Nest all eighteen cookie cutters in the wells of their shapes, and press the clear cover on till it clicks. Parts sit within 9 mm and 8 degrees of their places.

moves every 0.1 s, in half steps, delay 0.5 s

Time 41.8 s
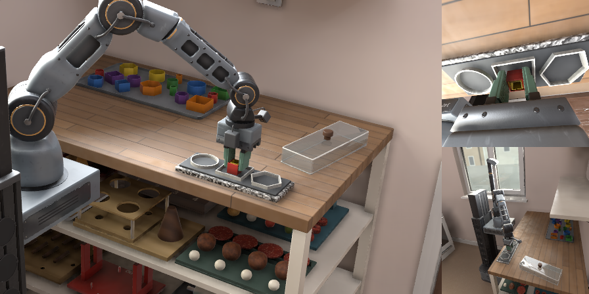C525 R524700648500600500588500452030e453605640

R494452510
R486460521500502500500
R473476543500506500500
R460492562500508500500
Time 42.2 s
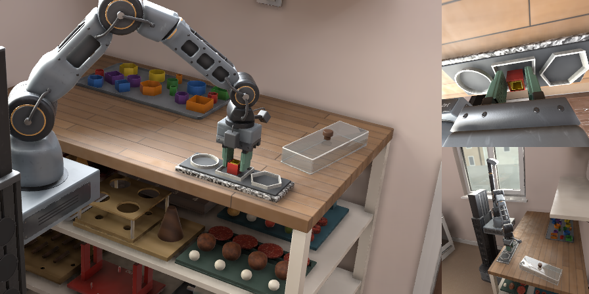C525 R524700648500600500588500452036e453605640

R452500578500510500500
R446500588500510500500
R442500591500512502500
R442500591502512502500
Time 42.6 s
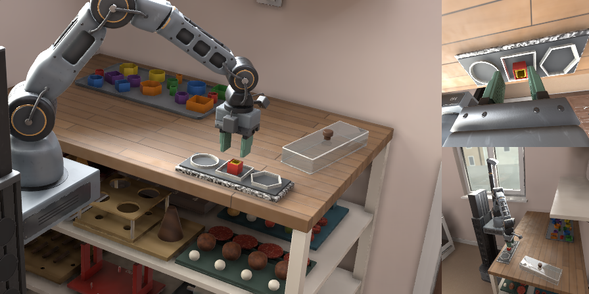C525 R522691652501600500587499451044e448602640

R442500591502512500500
R442498592500510500500
R442500592500510500500
R442500592500512500500
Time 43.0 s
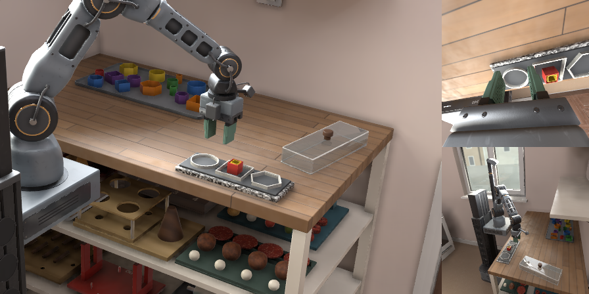C525 R511690669501600499583499445044e442598646

R442500591500512502500
R442500591502512502500
R442502592502510500500
R442500592500510500500
